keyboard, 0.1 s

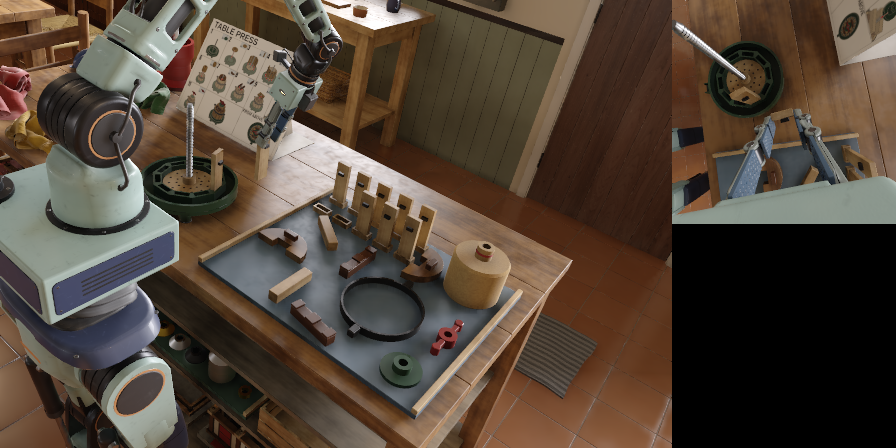R -62 627 1242, -32 92 22, 56 0 83, 35. Base. Camera 830, 8 56 82, 99 -15 0

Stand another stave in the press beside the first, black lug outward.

> a15 r3 w5 q8 x35
